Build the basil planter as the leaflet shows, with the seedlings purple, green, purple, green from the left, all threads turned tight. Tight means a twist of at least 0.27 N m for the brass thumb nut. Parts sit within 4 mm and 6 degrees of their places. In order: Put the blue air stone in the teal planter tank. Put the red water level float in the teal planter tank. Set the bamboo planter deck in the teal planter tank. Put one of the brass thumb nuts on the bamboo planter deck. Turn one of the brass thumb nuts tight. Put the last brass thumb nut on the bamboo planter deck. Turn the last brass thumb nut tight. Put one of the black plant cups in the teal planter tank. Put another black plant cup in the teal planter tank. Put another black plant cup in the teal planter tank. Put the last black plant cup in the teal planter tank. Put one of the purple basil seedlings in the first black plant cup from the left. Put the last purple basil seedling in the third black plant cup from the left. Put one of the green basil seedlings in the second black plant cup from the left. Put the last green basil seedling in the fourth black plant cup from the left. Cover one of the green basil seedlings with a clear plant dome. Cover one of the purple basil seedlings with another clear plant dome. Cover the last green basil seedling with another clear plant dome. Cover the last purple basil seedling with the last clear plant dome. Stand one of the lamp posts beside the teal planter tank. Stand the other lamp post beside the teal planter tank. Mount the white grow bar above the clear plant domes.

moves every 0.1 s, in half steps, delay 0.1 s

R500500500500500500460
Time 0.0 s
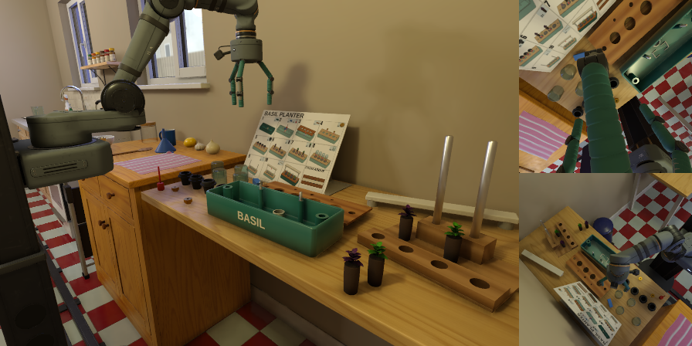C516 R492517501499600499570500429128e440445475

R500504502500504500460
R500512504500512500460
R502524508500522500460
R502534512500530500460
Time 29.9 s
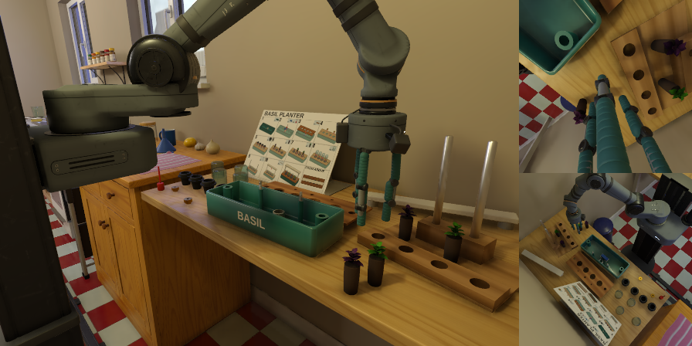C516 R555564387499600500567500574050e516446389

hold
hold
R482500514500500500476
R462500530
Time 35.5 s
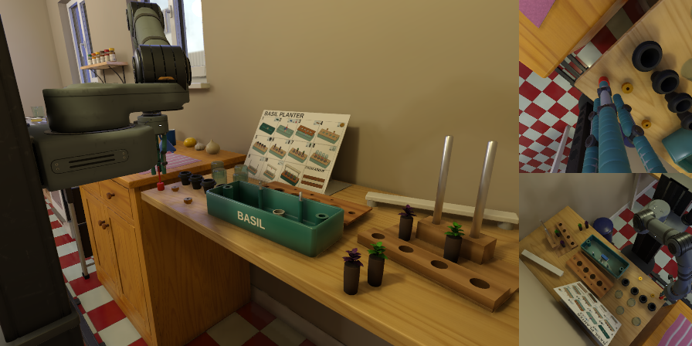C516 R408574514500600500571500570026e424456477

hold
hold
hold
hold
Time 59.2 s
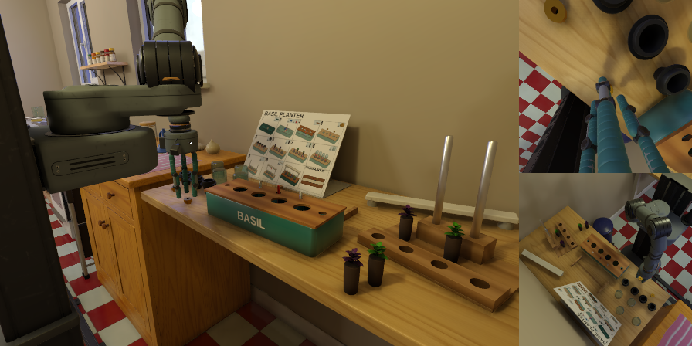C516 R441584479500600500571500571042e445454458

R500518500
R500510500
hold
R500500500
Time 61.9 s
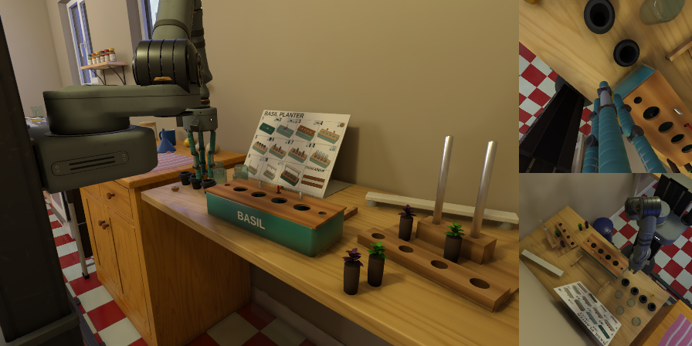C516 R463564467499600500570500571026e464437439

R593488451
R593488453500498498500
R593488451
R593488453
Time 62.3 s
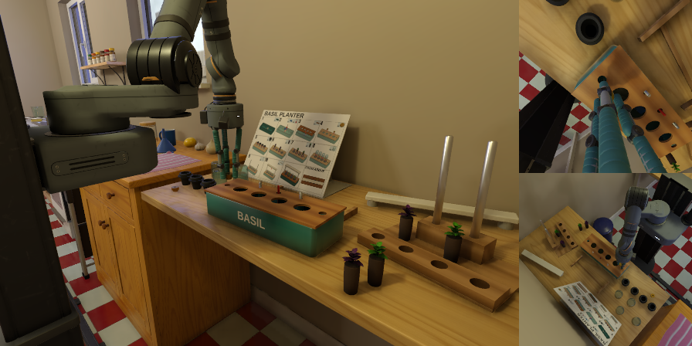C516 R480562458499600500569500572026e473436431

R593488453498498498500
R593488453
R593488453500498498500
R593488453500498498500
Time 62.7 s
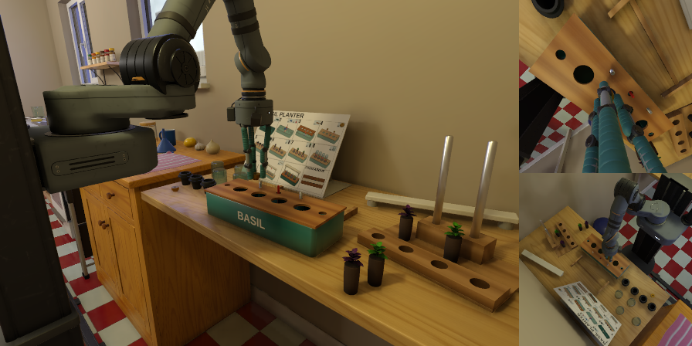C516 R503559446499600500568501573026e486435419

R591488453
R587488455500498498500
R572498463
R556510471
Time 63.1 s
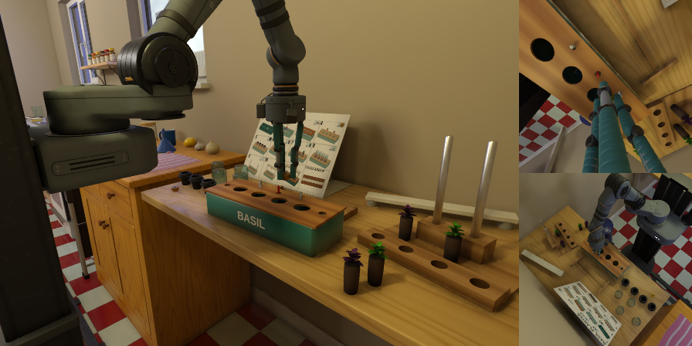C516 R522556436499600500567500574026e495437411

R532518486
R512520494e512518498
R502514500
R498504500500500498500
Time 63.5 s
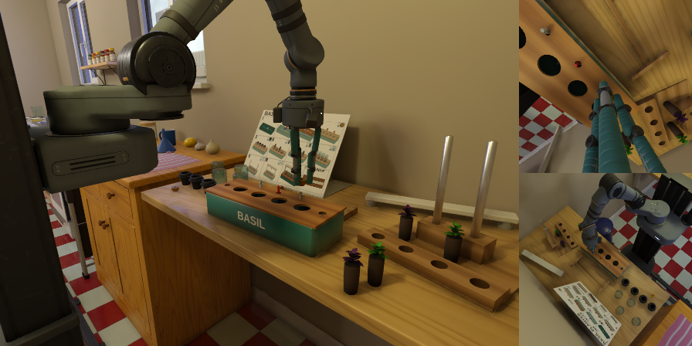C516 R528560433500600500567500574026e498441410

hold
hold
hold
R500504500
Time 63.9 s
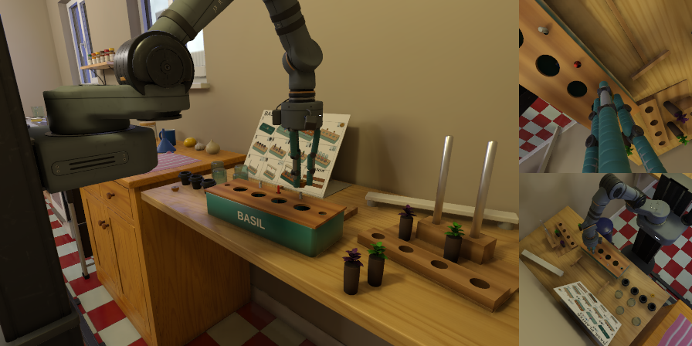C516 R528560433500600500567500574026e498440410

R500510498
R500512498
R500512498
R500510500
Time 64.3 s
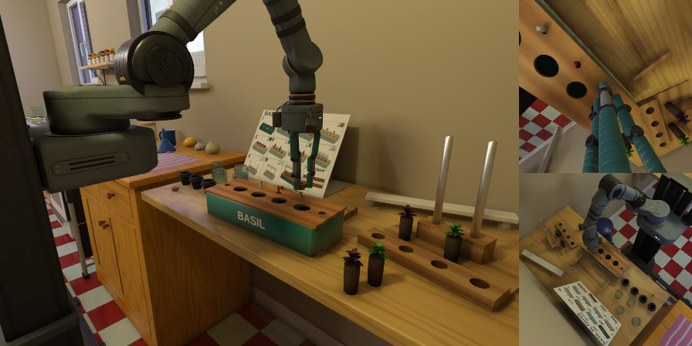C516 R528562433500600500567500574026e499442411

R500510500
R500510498
R500512498
R500500500
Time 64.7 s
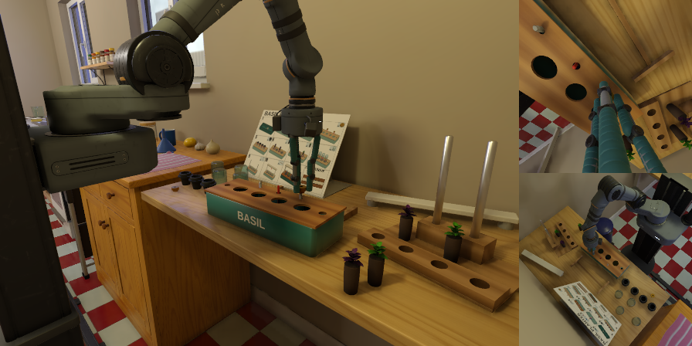C516 R527564433500600500567500574026e499442411

R502494500
hold
hold
hold
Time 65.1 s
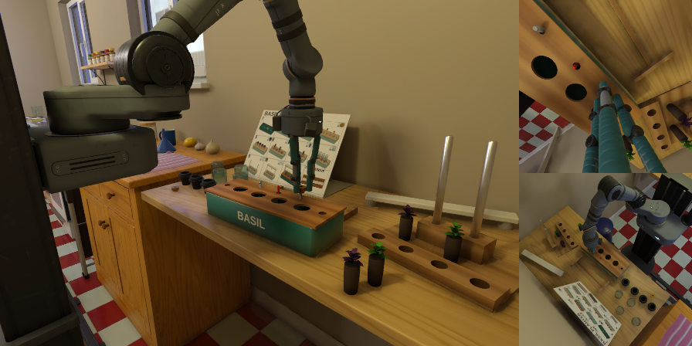C516 R528564433500600500567500574026e499442411

hold
R500502498
hold
R500504498
R500506498
hold
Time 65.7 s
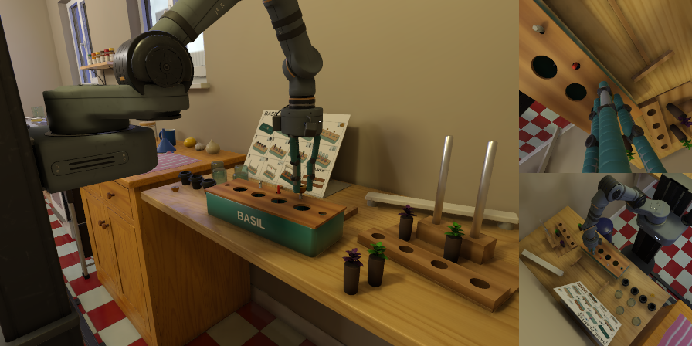C516 R527564433500600500567499574026e499442411

hold
hold
R502502500
R502504500
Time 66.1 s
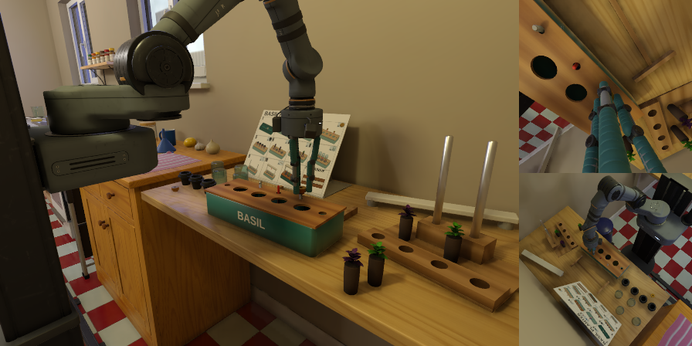C516 R527565433500600500567500574026e500443411

R500504500
R500504500
R500504500
R500506500
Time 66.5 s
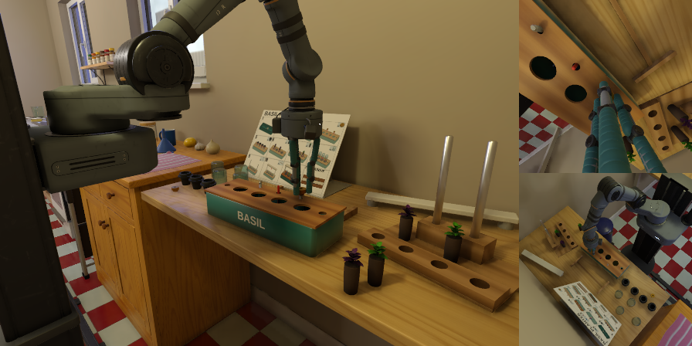C516 R527566433500600500567500574026e500443412

R500506500
R500506500
R500506498
R500506500
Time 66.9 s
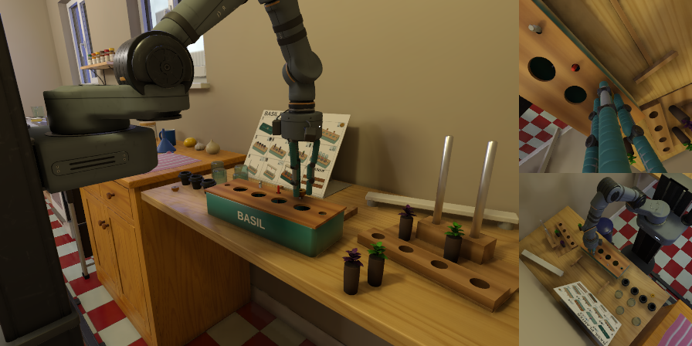C516 R527567433500600500567500574026e501444412

R500506500
R500508500
R500508500500500502500
hold
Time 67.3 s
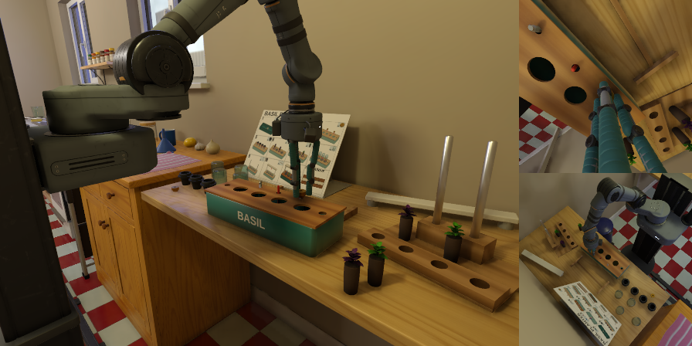C516 R527567433500600500567500574025e501444413

R500506500
hold
hold
R502500500500500500500
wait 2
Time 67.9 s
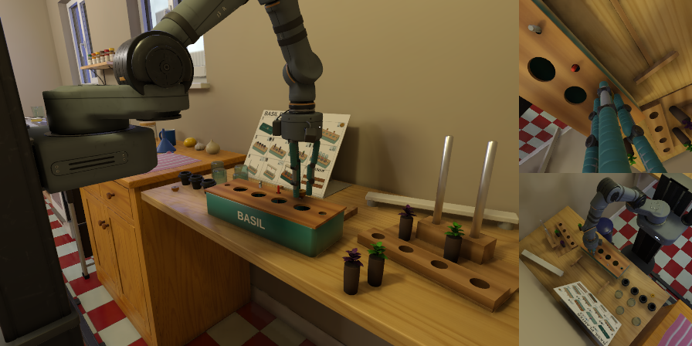C516 R527567433500600500567500574025e501444412

hold
hold
R500500500500524500500
R502500500500554500500
R502500500500580500500
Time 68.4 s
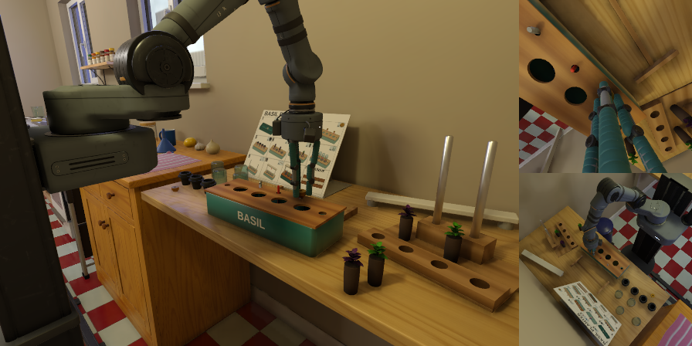C516 R527567433500600500576500565025e501444413

R500500500500598500500
R500500500500606502500
R500500500500608502500
R500500500502610500500
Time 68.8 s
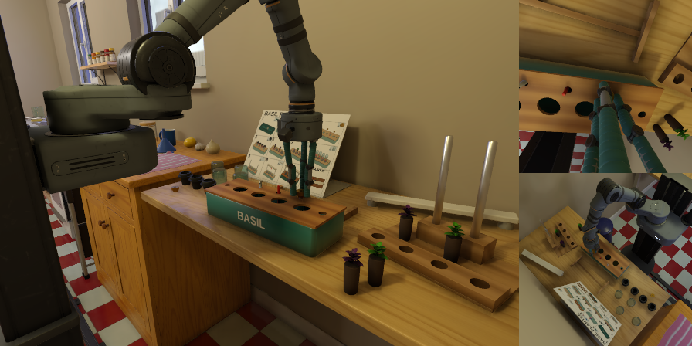C516 R527567433500600500600500498025e501443414

R500500500502610500500
R500500500502610502500
R500500502502608502500e502502498
R500500502502608502500
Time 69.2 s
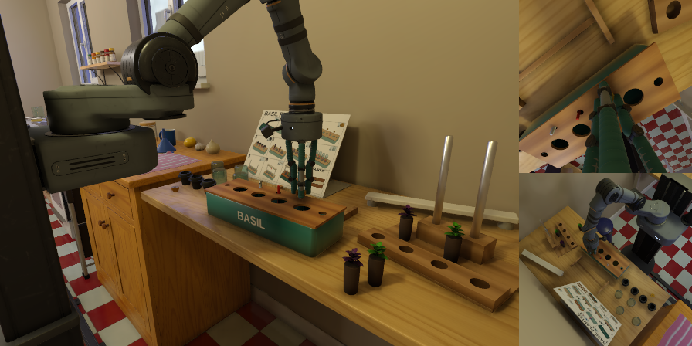C516 R527567433500600499567500426025e502443415

R500500502502608500500
R500500502502610500500
R500502502502610500500
R500502502502610500500
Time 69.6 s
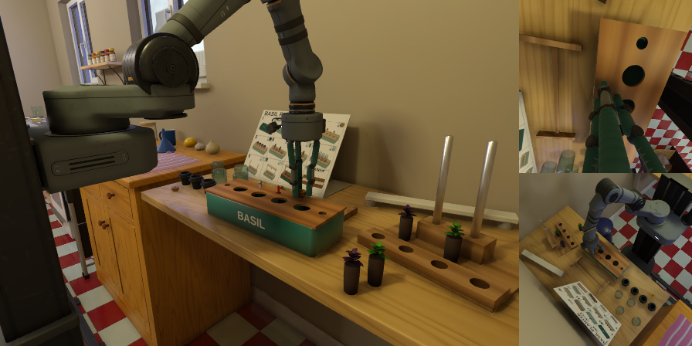C516 R527567432500600500503500400026e502443415

R502502502502610500500
R502502502502610500500
R502502502502608500500e500500498
R502502502502608500500
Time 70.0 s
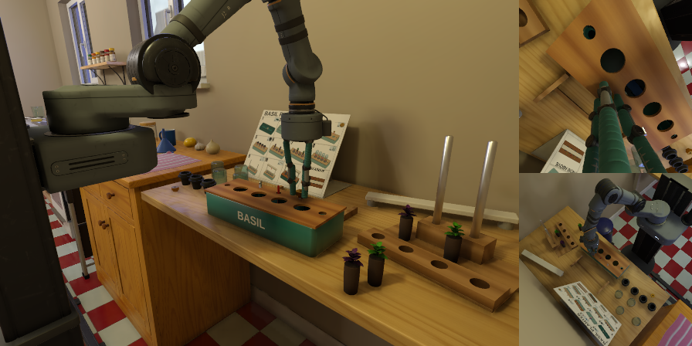C516 R527567432500600499428500430026e503442417

R502502502502610500500
R502502502502610500500
R502502502502608500500
R504502502502608500500
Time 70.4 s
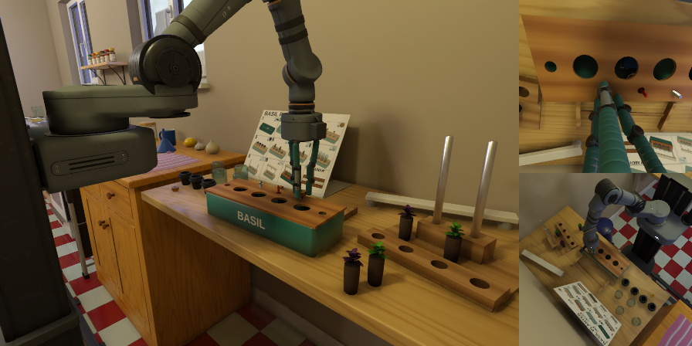C516 R527567433500600499400500504026e503442417

R504502502502606500510
R504502502502590500508
R504502500502562500500
R502500500500512500500
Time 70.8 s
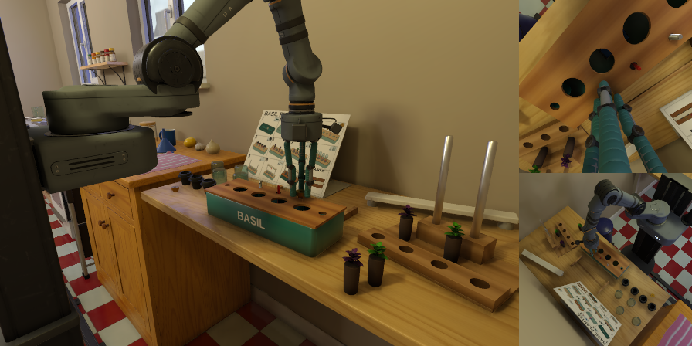C516 R528567433500600500434500575033e504441419

R498500500500464500500
R498500500500428500500
R500500500500406500500e496504486
R500500500500398500500
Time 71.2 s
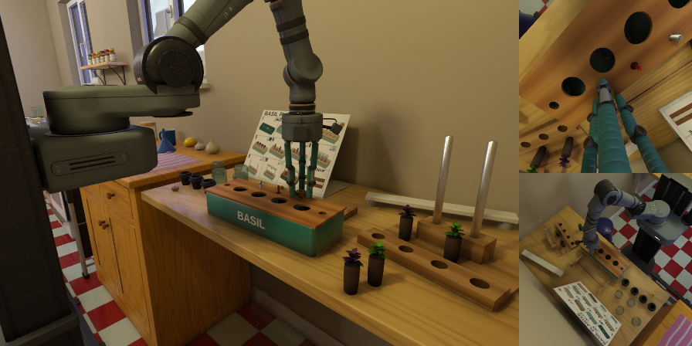C516 R527567433500600500414500551034e503442418

R500500498500396500500
R500500500500396500500
R500500500500396500500
R500500500500396500500
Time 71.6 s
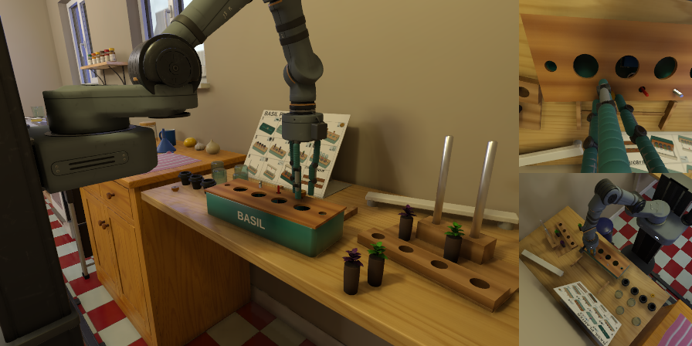C516 R528567433500600500403500476034e503442417

R500500500500396500500
R498500500500396500500
R498500500500396498500
R500500500500398498500
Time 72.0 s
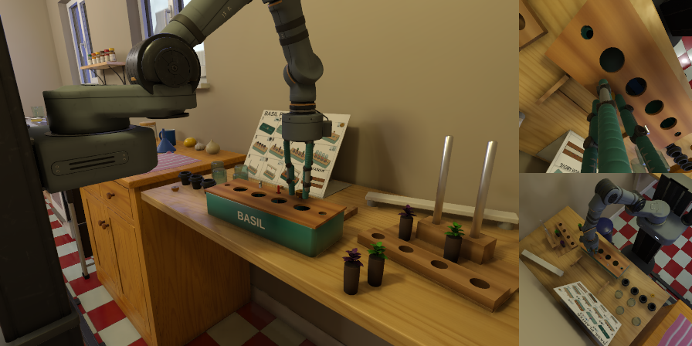C516 R527567433500600500448500415034e502442416

R500500500500396500500
R500500500500396500500
R502500500500396500500
R500500500500396500500
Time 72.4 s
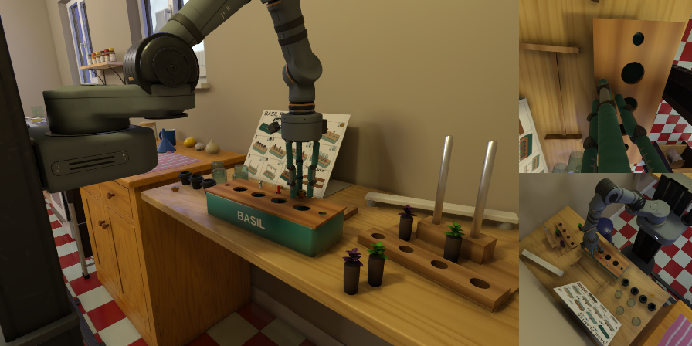C516 R527567433500600500513500401034e502443415

R500500500498396500500
R500500500498398500500
R500500500500396500500
R500500500500396500500
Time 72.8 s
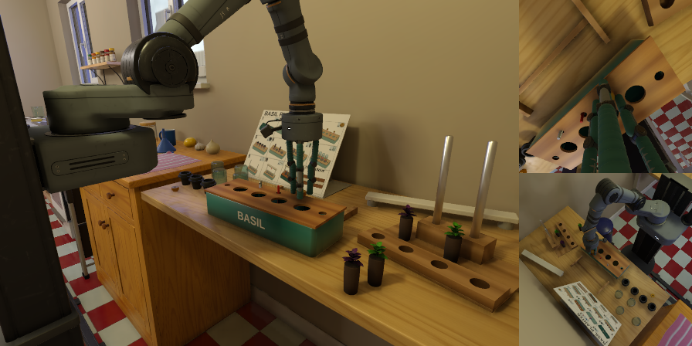C516 R527567433500600500584500446034e502443414

R500500500500396498500
R500500500500396498500e496506492
R500500500500396500500
R500500500500396500500
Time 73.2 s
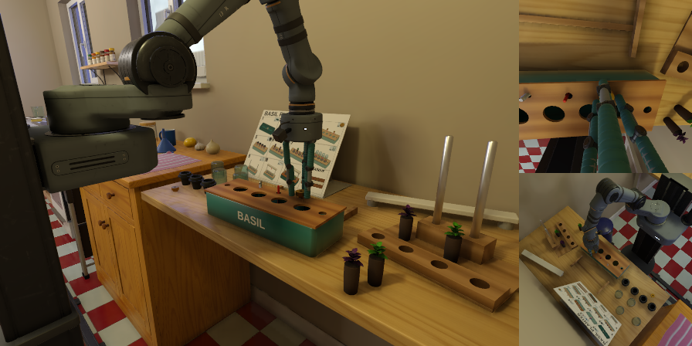C516 R528567433500600500599500511034e501444413

R500500500498398500500
R500500500498398500500
R500500500500396500500
R500500500500396498500
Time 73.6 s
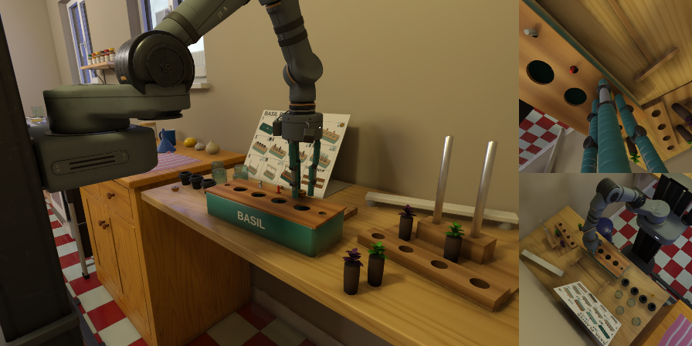C516 R527567433500600500563501578034e501444413

R500500500500400498485
R500500502500416500500
R500500502500436500500
R500500500500466500500
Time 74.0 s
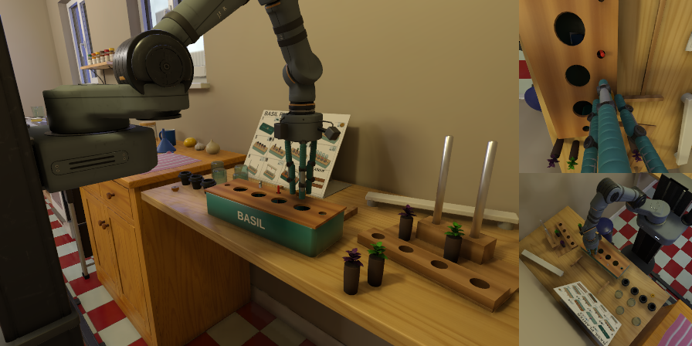C516 R527567433500600500491500600027e501445413

R502500500500488500500
hold
R502500500500500498491
hold
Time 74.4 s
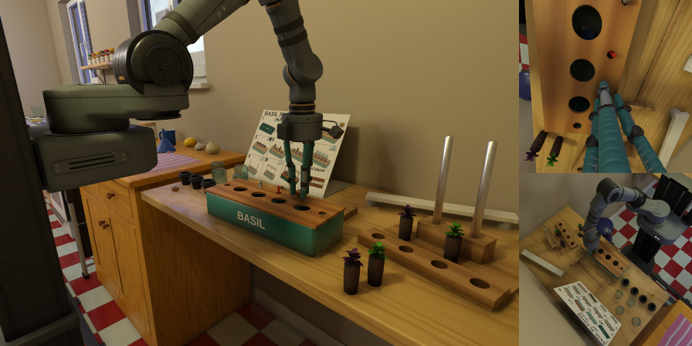C516 R527567433499600500481500598026e501445413

hold
R502500502500526500500
R502500502500554500500
R502500500500582500500
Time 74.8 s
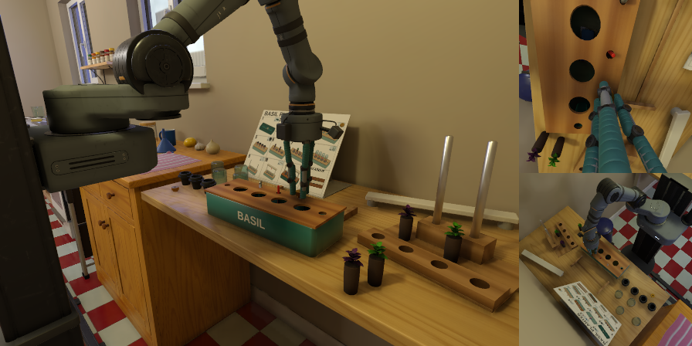C516 R527567433500600500488500599025e501445413

R502500500500600500500e498500498
R502500500500608500500
R502500500502610500500
R502500500502610500500
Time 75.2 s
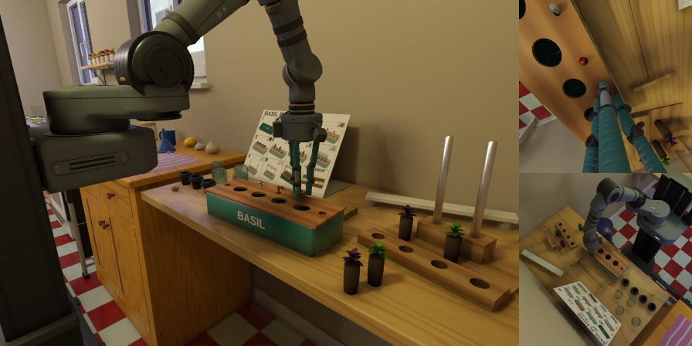C516 R527568433500600500554500584025e501445413

R502500500502610500500
R502500500502610500500
R500500500502610500500
R500500500502610500500
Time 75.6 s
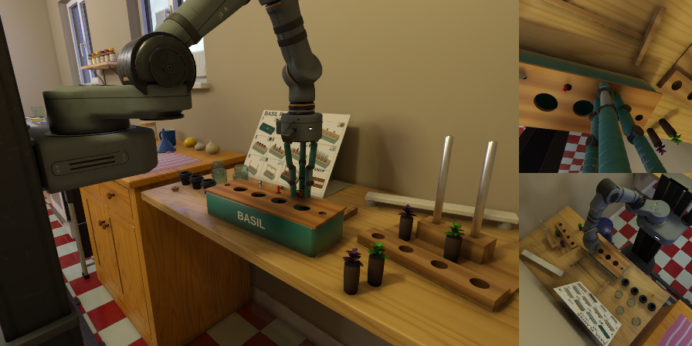C516 R527568433500600499600500507025e502444414

R500500500502610500500e500502498
R500500500502610500500
R500500500502610500500
R500500500502612500500
